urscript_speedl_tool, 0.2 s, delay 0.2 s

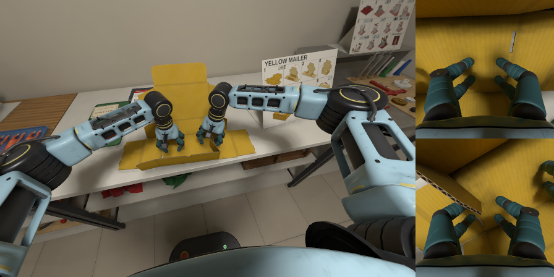R 6 468 375, -17 99 -3, -94 -15 29, 36, tips 18 -26 131, 19 26 131, -19 26 131, -19 -26 131. L -153 483 357, 0 100 3, -99 0 -10, 36, tips 19 26 131, 19 -26 131, -19 -26 131, -19 26 131. Base. Head -10 50. Camera 501, 0 77 64, 100 0 0

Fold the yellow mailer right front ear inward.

speedl(in_tool([0.100, 0.041, 0.035, -0.01, 0.00, -0.30]), a=5) # right
rq_move(178) # right
set_thumb([0.000, 0.000, 0.000]) # right
set_index([0.000, 0.000, 0.000]) # right
set_middle([0.000, 0.000, 0.000]) # right
set_ring([0.000, 0.000, 0.000]) # right
speedl(in_tool([0.000, 0.000, 0.000, 0.00, 0.00, 0.00]), a=5) # left
rq_move(207) # left
set_thumb([0.000, 0.000, 0.000]) # left
set_index([0.000, 0.000, 0.000]) # left
set_middle([0.000, 0.000, 0.000]) # left
set_ring([0.000, 0.000, 0.000]) # left
set_base([0.000, 0.000, 0.00])
set_head([0.00, 0.00])
